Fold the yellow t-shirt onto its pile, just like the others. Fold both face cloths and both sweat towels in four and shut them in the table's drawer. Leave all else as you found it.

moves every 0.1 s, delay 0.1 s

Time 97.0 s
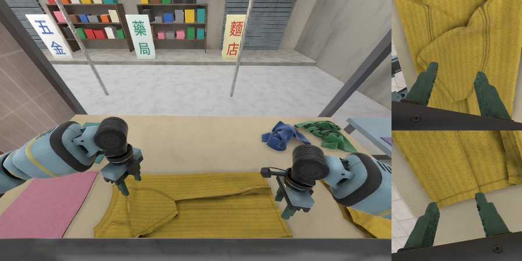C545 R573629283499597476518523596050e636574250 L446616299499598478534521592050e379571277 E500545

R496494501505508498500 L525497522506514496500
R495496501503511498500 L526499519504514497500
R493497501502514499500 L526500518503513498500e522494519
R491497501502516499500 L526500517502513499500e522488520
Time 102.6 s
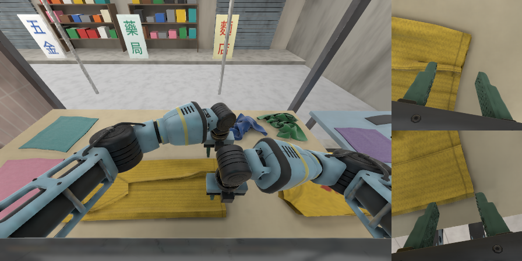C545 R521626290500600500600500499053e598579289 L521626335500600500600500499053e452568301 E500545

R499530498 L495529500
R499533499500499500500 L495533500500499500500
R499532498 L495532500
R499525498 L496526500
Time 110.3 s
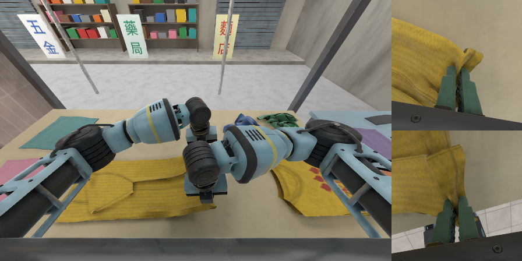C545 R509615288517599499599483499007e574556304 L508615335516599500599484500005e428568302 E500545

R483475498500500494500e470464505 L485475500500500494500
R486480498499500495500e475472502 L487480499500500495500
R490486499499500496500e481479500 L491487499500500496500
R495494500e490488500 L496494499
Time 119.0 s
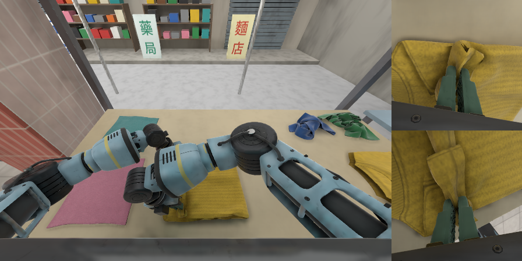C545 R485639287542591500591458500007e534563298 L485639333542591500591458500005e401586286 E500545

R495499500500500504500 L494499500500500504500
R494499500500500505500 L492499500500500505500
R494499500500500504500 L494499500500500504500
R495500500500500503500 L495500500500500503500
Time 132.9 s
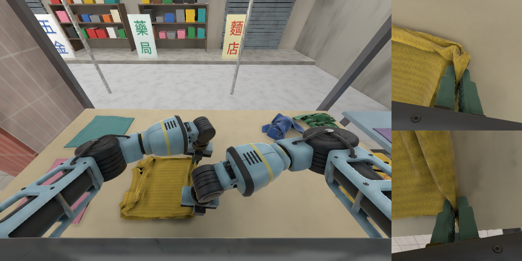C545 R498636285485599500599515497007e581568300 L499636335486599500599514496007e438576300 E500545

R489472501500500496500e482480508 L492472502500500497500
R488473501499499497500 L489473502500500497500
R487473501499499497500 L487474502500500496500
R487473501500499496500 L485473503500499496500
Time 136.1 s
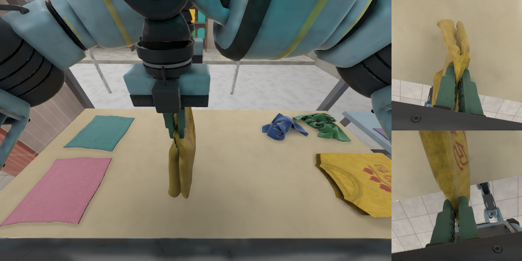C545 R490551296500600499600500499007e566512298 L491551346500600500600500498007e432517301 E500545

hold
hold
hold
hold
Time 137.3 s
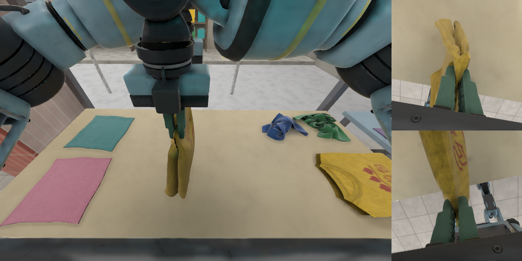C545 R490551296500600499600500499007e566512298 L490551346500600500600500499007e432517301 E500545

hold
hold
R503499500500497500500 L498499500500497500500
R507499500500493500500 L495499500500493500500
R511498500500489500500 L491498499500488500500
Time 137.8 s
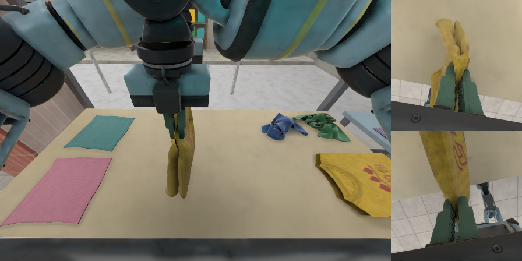C545 R491551296500600499600500501007e567512298 L490551346500600500600500500007e432517301 E500545

R514498501501486500500 L489498499500485500500
R514498502501484500500e513498498 L489498498500484500500
R514499503500484500500e516493495 L489499497499484500500
R515499503500484500500e516496496 L489499496499484500500
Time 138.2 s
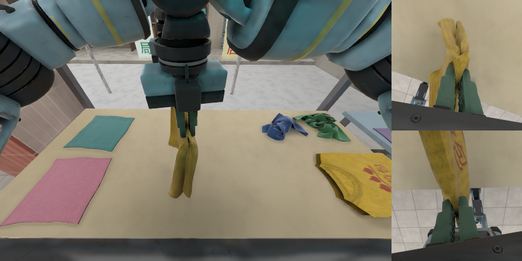C545 R496550297500600500598500520007e572513298 L486550345500600500598500521007e427517300 E500545

R515499503500484500500 L490498496500484500500
R514501504500484499500 L489501496500484500500
R514499506501484499500e513499497 L489499495500484500500
R514500507500484500500e515496495 L490499493500484500500
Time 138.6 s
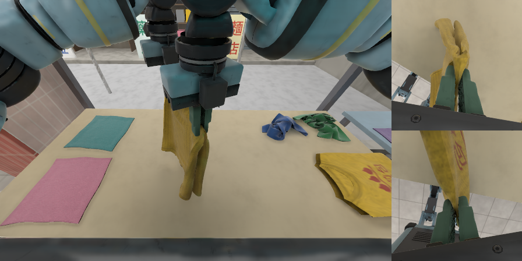C545 R502550299500600500590500543007e578513297 L481550344501600500590499543007e422517299 E500545

R514499507500485500500e515499496 L491499492500484501500
R514500508500485500500e512505499 L491500492500484501500
R513500509500484500500e511500497 L492499491500485500500
R512500509500484500500e512495495 L491500491500484500500e488496495
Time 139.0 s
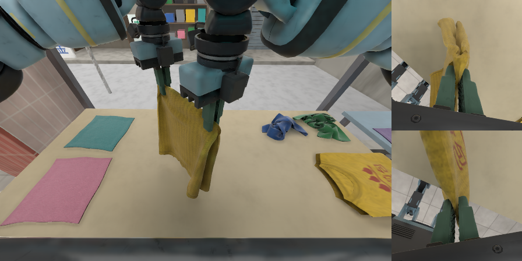C545 R509550302500600501578500563007e584514296 L477550341500600500577499564007e416516298 E500545

R511499509500484500500e509499497 L492500490500484500500e489496495
R511499510500484500500 L493498489500484500500e488496494
R511501511500484499500 L493500489499484500500e491497496
R510500512500484499500e506500498 L494500489499484501500e490496494
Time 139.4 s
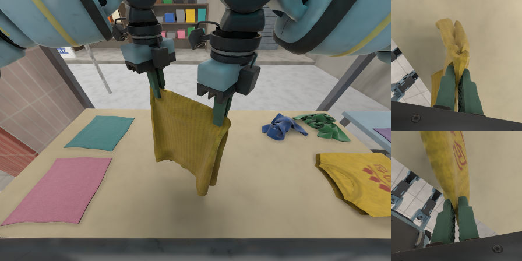C545 R514550306500600500560500580007e588514294 L474550336501600501560499580007e411514295 E500545

R509499512500484500500e508495495 L495500488500484501500
R508500511500484500500e506498497 L497500488500484500500
R507500512500484500500 L498499488500484500500
R506500513501484500500 L498500488500484501500
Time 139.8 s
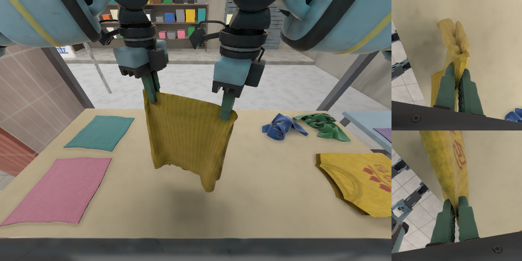C545 R517550311500600500539500592007e591513293 L472550331501600501539499592007e407513293 E500545

R506500513501484500500 L499500487500484501500
R505500513500485500500e501499499 L499499486499484500500
R504499513500485500500e500493497 L499499487499485500500
R503499511500487500500e499494498 L499500489500488500500
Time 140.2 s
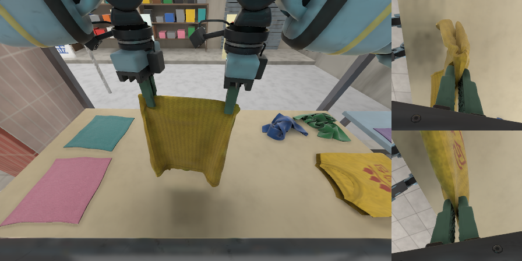C545 R520551317499600500516500599007e591515294 L471550325500600500516500599007e404511291 E500545

R503502508500491499500e499501501 L500502492500491500500
L500498496500495500500
hold
R500499500500499500500
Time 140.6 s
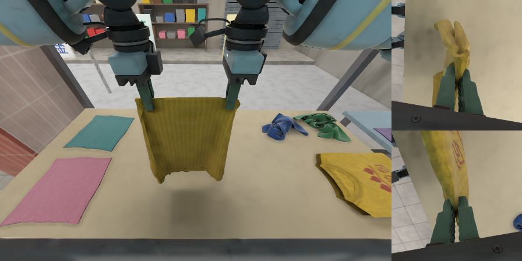C545 R521550320500600500502500600007e591514293 L472550321501600501502499600007e402510289 E500545

R500500500
hold
hold
hold
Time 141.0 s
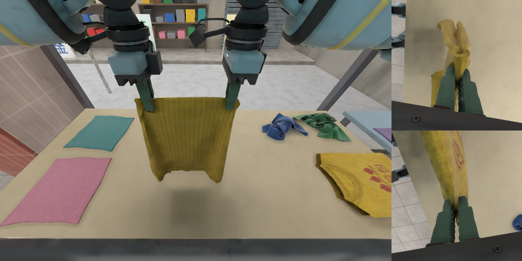C545 R521550320500600500501500600007e591514293 L471550321501600500502500600007e402510289 E500545

hold
hold
hold
hold
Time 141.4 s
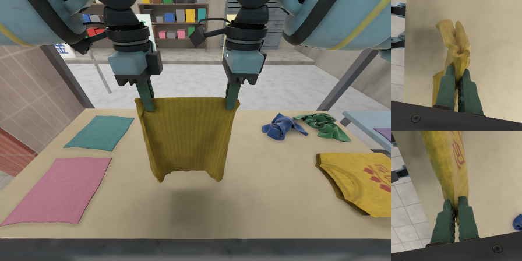C545 R521550320500600500501500600007e591514293 L471550321501600500502500600007e402510289 E500545

hold
hold
hold
hold
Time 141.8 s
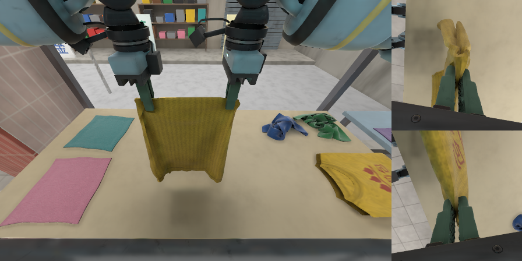C545 R521550320500600500501500600007e591514293 L471550321501600500502500600007e402510289 E500545

R500500503500497500500 L499500497500496501500
R498499506500493500500 L498500494500492501500
R496499510500489499500 L497499490500488500500
R495499513500486499500 L497499488500485500500e495492493
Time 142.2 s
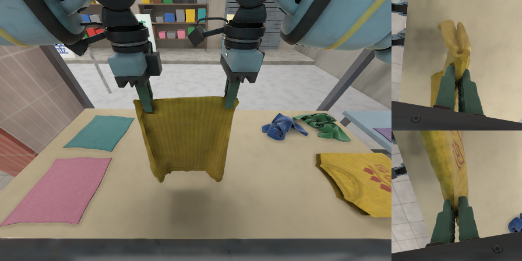C545 R520550322500600500494500600007e590514294 L471550320500600500494500600007e402509289 E500545

R494499513501484500500 L498499487500484501500
R494498513501484500500e491496501 L499498487499484501500
R494500513500484500500e489494501 L499499487499484501500
R492498513500484500500e489496501 L499498487500484500500
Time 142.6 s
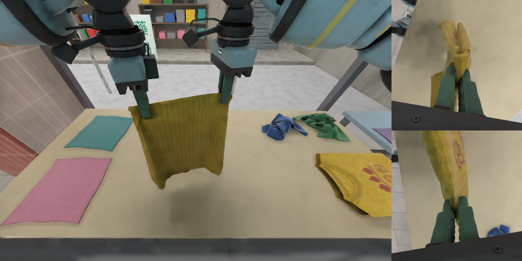C545 R517550329500600500469500595007e584514295 L470550313500600500468500595007e399506286 E500545

R491497512501484500500e487499503 L500498487500484500500
R491499512501484500500e487502504 L501499488499484500500
R490499513500484500500e485503504 L503498488500484500500
R489499513500484500500e484501503 L504498488500484501500
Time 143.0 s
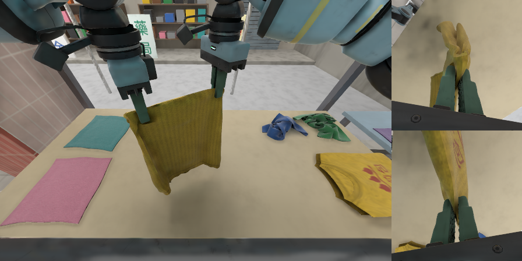C545 R513549334500600500449500586007e580514297 L471549309500600500449500586007e399504284 E500545

R488498511501484500500e483500503 L504498489499484501500
R488498510501484500500 L505499489499484500500
R488498510501485500500 L505498489500484500500
R487499510500485499500 L505499490500484500500
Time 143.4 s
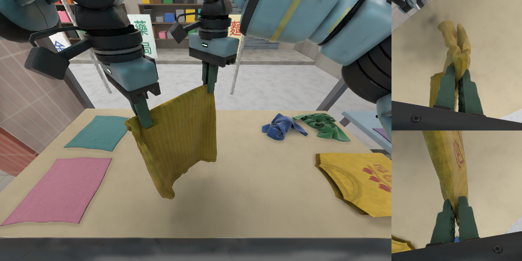C545 R508549338500600500430500571007e572515299 L473549304500600500430500571007e399501282 E500545

R486499509500484500500 L507499491500484500500
R485499509501484500500 L507498491499484500500
R485498508501484500500 L508498491499484500500
R485498507501484500500 L508499493500484501500e508489495
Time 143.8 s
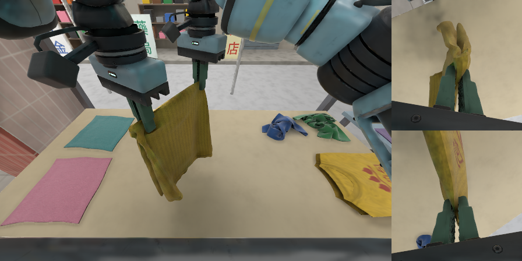C545 R502548342500600500415500553007e563516299 L476548301500600500415500552007e401498281 E500545

R485498506501484500500 L509499494500484501500e510488495
R484498505501484500500 L510498495500484500500
R484497504501484500500 L512497496500484500500e509496502
R484499504500484500500 L512498496499484500500e508501506
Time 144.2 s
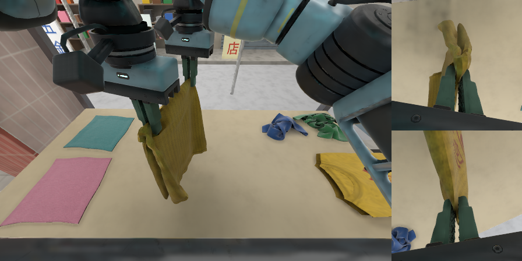C545 R494547345500600500404500528007e552516299 L480547298500600500404500527007e406493280 E500545

R483499504500484500500 L511499497499484500500e509500505
R482499503501485501500 L509499498500485500500e509495500
R480499501501487503500 L505499497500487503500e510493498
R479499500501490506500 L501499495500491506500e512496502
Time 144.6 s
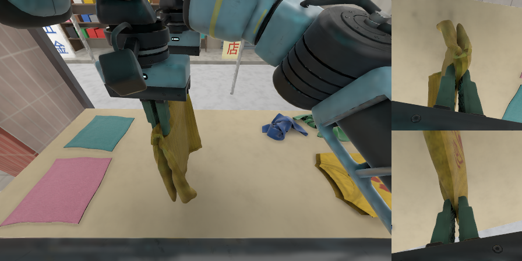C545 R486547346498600500400498506007e542516297 L484547297498600500400498505007e410492280 E500545

R476500500501495511500 L496499495500495511500e513500506
R474499500501499515500 L491499496501498514500
R473501499501500516500 L486501495500500516500
R472499498501500516500 L482499494500501516500
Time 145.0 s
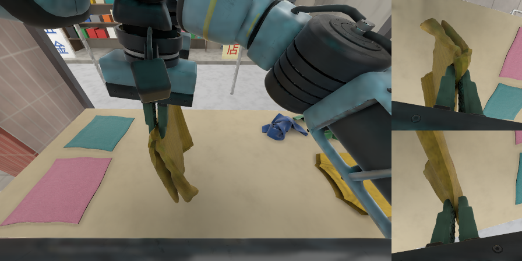C545 R475547345479598500402479501007e542518298 L480547295479598500402479500007e415491281 E500545

R471499497500501517500e508508506 L478499493500501516500
R469499497500501517500e509508504 L475499493500500517500
R468499496501501517500 L472499492499500517500
R468499495501501517500 L468500492499500517500e500490490
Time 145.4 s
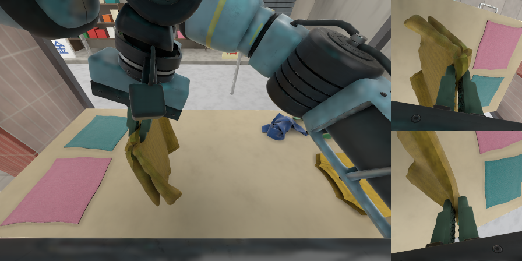C545 R462546343457590500410457501007e544522300 L469546293457590500410457500006e418488280 E500545

R467500495501501517500 L464500491500501516500e496490488
R466499494500501517500 L461499490500501516500e492494490
R465500492500501517500 L457499491499500517500e488497492
R464500492500501517500 L454499491499500517500
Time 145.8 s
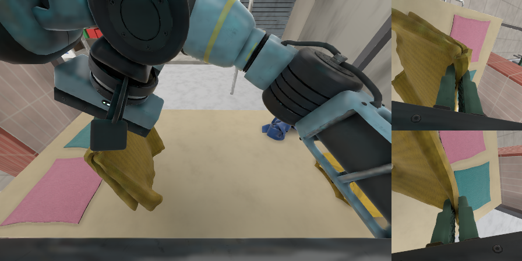C545 R449546340439579500421439501007e545527301 L455547290439579501421439500006e416485276 E500545

R463500491501501517500 L451499490499500517500
R463500490501501516500 L450500490500500516500e483495484
R469500491500501513500 L458500492500500513500e488490481
R478499493500501510500 L469499493499500510500e492492484
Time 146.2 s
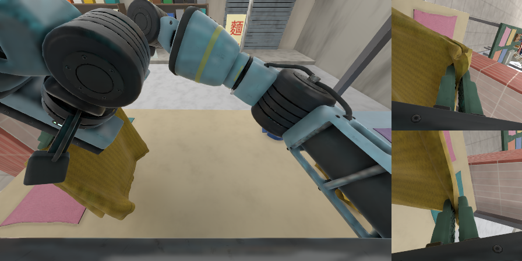C545 R432547335421562501438421501007e541536302 L433547286421562501438421499006e407484269 E500545

R489500497500501506500 L483499496499500506500e496496491
R497500500500500503500
hold
L500500499
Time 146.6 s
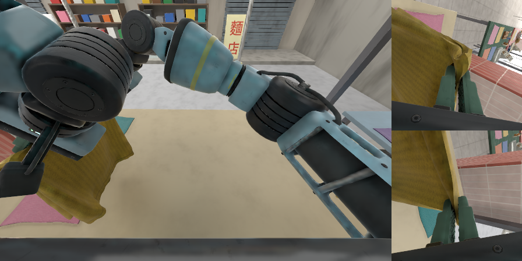C545 R429546334418558501442418500007e540538302 L428546285418558501442418500006e405482267 E500545

hold
hold
hold
hold
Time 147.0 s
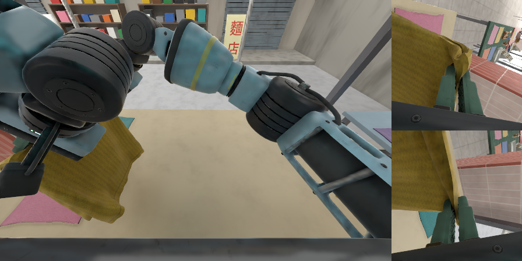C545 R429546334418557501443418500007e541538302 L428546285418558501442418500006e405482267 E500545

hold
hold
hold
hold
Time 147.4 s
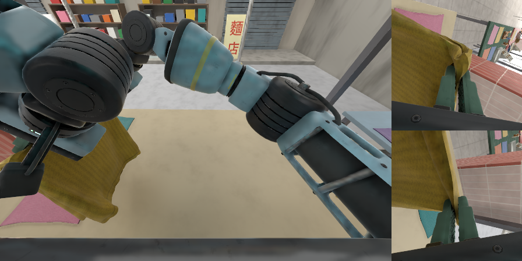C545 R429546334418557501443418500007e541538302 L428546285418558501442418500006e405482267 E500545

hold
hold
hold
hold
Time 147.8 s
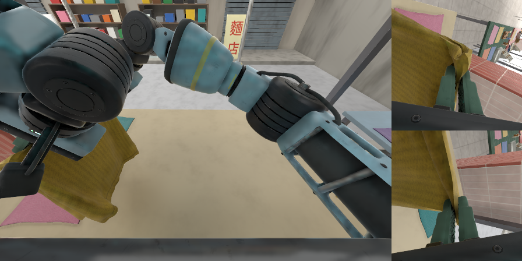C545 R429546334418557501443418500007e541538302 L428546285418558501442418500006e405482267 E500545

hold
hold
hold
hold
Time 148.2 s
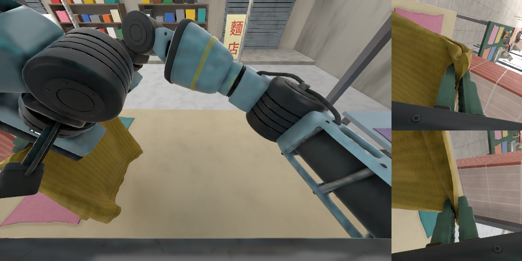C545 R429546334418557501443418500007e541538302 L428546285418558501442418500006e405482267 E500545

hold
hold
hold
hold
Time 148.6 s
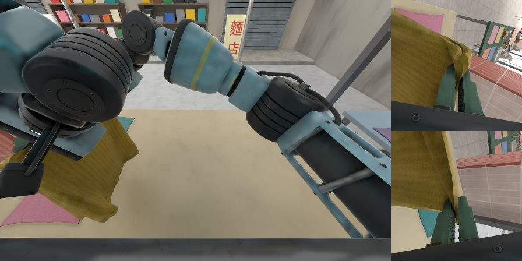C545 R429546334418557501443418500007e541538302 L428546285418558501442418500006e405482267 E500545

hold
hold
hold
hold
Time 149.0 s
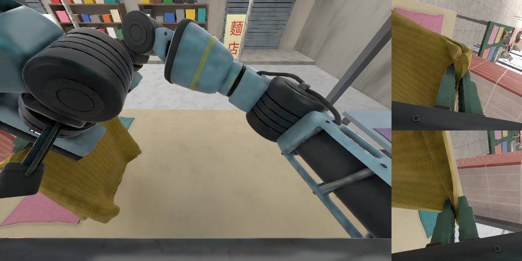C545 R429546334418557501443418500007e541538302 L428546285418558501442418500006e405482267 E500545

hold
hold
hold
hold
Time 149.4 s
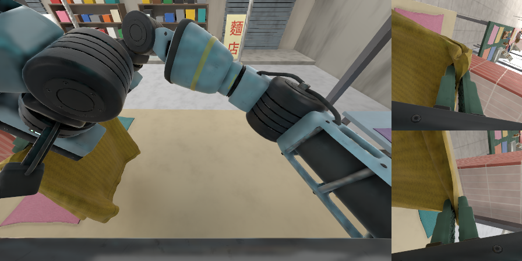C545 R429546334418557501443418500007e541538302 L428546285418558501442418500006e405482267 E500545

hold
hold
hold
hold
B500497500
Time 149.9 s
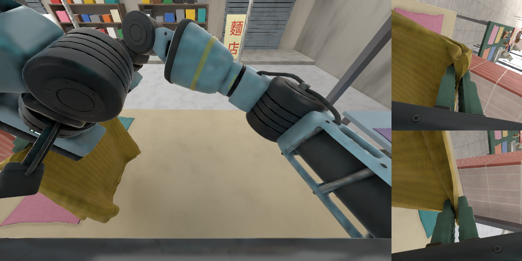C545 R429546334418557501443418500007e541538302 L428546285418558501442418500006e405482267 E500545

B500494500
B500492500
B500490500
B500488500
